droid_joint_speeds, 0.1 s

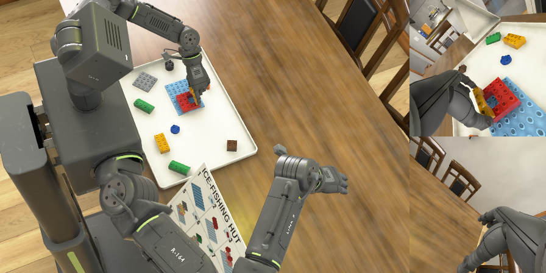R joints 123 74 -112 121 75 -69 50, 490 -296 1196, 0 0 -100, 100 0 0, 81, tips 13 -10 103, 18 89 104, 3 90 105, -11 90 102, -24 88 86. L joints 36 58 -72 82 111 -48 -89, 409 275 811, 0 -1 -100, -5 100 -1, 39, tips 13 -5 105, 13 -76 106, 5 -37 53, -9 -35 47, -18 -35 43. Torso joints 835. Base. Camera 21 -676 2377, 20 44 -88, 93 -36 3

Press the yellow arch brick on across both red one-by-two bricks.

[0.00, 0.00, 0.00, 0.00, 0.00, 0.00, 0.00, 0.00, 0.000, 0.000, 0.000, 0.000, 0.000, 0.000, 0.000, 0.000, 0.000, 0.000, 0.000, 0.000, 0.000, 0.000, 0.000, -0.02, -0.03, 0.00, -0.04, 0.01, 0.01, -0.03, 0.70, 0.000, 0.000, 0.000, 0.001, 0.020, -0.004, 0.000, 0.000, 0.000, 0.000, 0.000, 0.000, 0.000, 0.000, 0.000, 0.000, 0.000, 0.000, 0.00]
